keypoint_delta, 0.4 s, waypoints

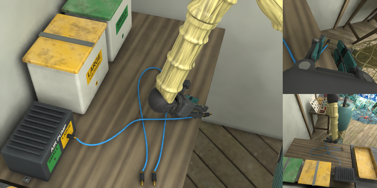R 200 1052 889, 61 67 43, 58 -1 -81, 39. Base. Camera 1933, 0 74 67, 100 0 0

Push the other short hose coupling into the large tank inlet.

R502517507510492497500493512 B500500500
